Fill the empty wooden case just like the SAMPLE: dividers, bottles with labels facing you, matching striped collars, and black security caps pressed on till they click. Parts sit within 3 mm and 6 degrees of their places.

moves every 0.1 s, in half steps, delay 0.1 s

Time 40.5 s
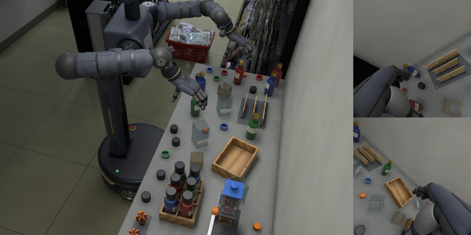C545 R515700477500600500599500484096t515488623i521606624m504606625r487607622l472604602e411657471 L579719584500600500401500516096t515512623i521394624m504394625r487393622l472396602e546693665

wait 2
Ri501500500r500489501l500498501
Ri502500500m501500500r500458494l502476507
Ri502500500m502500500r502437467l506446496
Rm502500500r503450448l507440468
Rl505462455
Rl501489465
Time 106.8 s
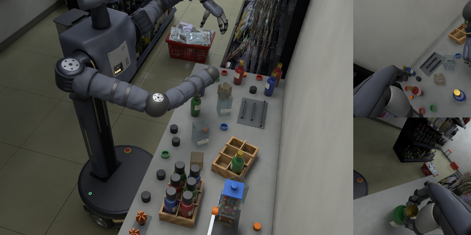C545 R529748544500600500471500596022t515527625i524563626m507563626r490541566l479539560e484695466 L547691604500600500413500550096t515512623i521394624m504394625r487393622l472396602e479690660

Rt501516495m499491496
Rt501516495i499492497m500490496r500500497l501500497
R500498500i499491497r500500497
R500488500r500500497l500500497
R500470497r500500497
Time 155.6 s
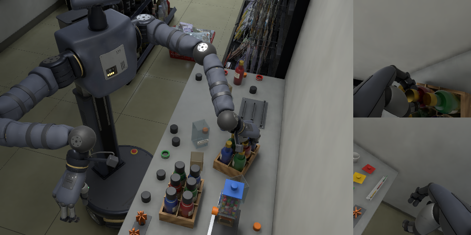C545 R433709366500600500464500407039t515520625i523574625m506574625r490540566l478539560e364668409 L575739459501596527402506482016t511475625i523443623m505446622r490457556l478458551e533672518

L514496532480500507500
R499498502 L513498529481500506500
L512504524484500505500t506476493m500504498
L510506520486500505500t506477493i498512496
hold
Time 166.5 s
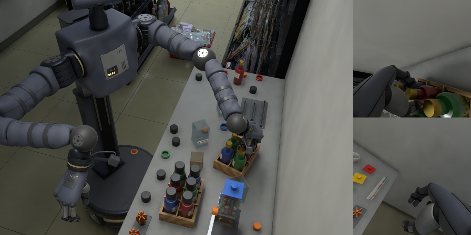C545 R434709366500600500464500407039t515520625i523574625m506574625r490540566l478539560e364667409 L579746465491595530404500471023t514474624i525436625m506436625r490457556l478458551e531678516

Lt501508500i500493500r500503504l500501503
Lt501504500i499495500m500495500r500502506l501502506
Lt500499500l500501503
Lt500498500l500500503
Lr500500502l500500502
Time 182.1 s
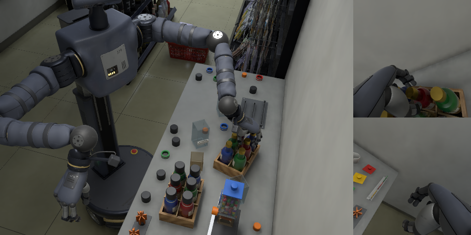C545 R434709366500600500464500407039t515520625i523574625m506574625r490540566l478539560e364667409 L578746465500600500400500499038t515480624i524427625m506427625r490460566l478461559e546674543

Lt500496500i500504500m500505500
Lt500496500i500504500m500505500
L499498502i500504500m500505500
Lt500497500i500504500m500505500
Lt500497500i500504500m500505500
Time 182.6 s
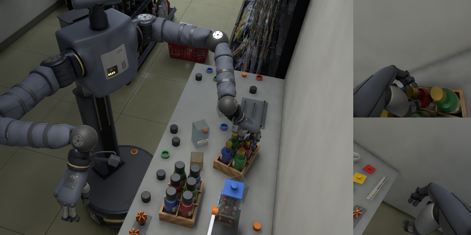C545 R434709366500600500464500407039t515520625i523574625m506574625r490540566l478539560e364667409 L578746466500600500400500499025t515474624i524433625m506435625r490460566l478461559e546674543

L500500500t500496500i500504500m500505500
Lt500501500i500505500m500500499
Lt500497500i499501500m500503499
Lt501487496i499504498m500507497r500500498l501500498
Lt501482495i499506498m500509497r500500497
Li499507498l501499497
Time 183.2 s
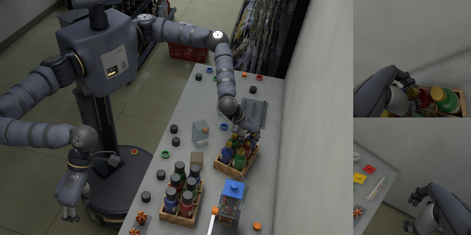C545 R434709366500600500464500407039t515520625i523574625m506574625r490540566l478539560e364667409 L578746466500600500400500499020t515472624i524437625m506438625r490460565l478461559e546673543

Li499508498m500509497r500500497
Lr500500497l501499498
Ll500500498
Lr500500497l500500498
hold
Lr500499497l500499498
hold
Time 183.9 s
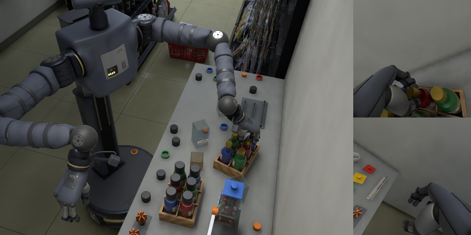C545 R434709366500600500464500407039t515520625i523574625m506574625r490540566l478539560e364667409 L578746466500600500400500498018t516472624i524437625m507439626r490460559l479460554e546674543

hold
Lr500499498l500499498
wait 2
L500496500r500498499
L500494500
L500494500
Lt501482495m499510496
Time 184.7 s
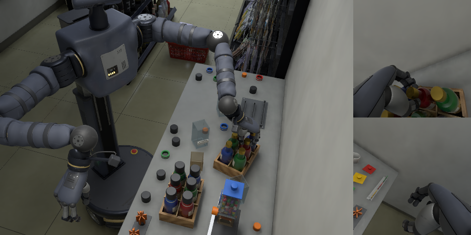C545 R434709366500600500464500407039t515520625i523574625m506574625r490540566l478539560e364667409 L578746466500600500400500499019t515472624i524437625m507439626r490457556l478458551e546673543

Lt502479493i498509497m499511495
Lt502477492i498510496m499512494
L500496500500502500500
L503496502500508500500
L505498504500514500500i498510497
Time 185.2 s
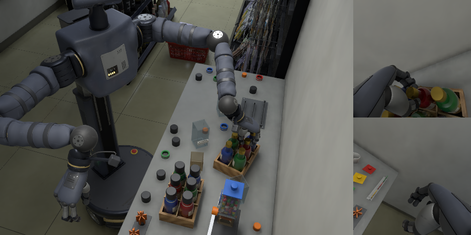C545 R434709366500600500464500407039t515520625i523574625m506574625r490540566l478539560e364667409 L578745465500600500400500499018t516471624i524437625m506439625r490457555l478458551e546673543

L503502502500510500500
L502504501500504500500
L500502500
Lt501486496i499507498m500507497
Lt500495499i500502499m500503499
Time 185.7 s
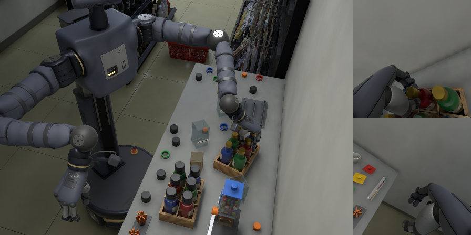C545 R434709367500600500464500407039t515520625i523574625m506574625r490540566l478539560e364667409 L579746466500600500400500506018t516471624i523437625m506439625r490457555l478458551e547673545

Lt500501500i500499500m500499500
Lt500502500i500498500m500498500
Lt500502500i500497500m500497500
Lt500503500i500496500m500496500
Lt500508500i500492500m500490500r500502504l500502504
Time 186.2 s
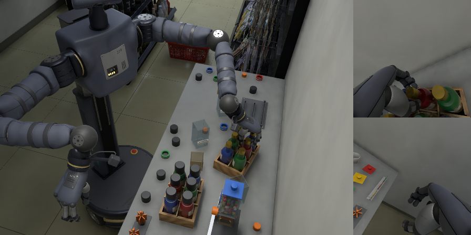C545 R434709366500600500464500407039t515520625i523574625m506574625r490540566l478539560e364667409 L579746466500600500400500506024t515474624i524434625m506436626r490457555l478458551e547674545

Lt500506500l500501503
Lt500503500r500502507l501502506
Lr500500504l501500503
Lr500500502l500500503
Lr500500502l500500502
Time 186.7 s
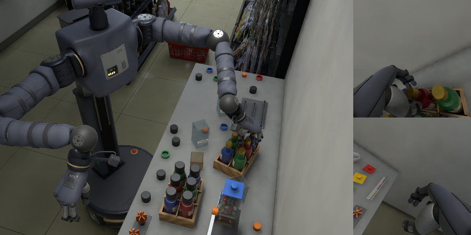C545 R434709366500600500464500407039t515520625i523574625m506574625r490540566l478539560e364667409 L579746466500600500400500506038t515480624i524427625m506427626r490459563l478460557e547674545

hold
Lr500500502
Lr500500502l501500501
Lt500496500i500503500m500505500r500501502
L497500500t500495500i500504500
Li500504500m500506500
L499498502t499496500i500504500m500506500
Lt499496500i500504500m500506500
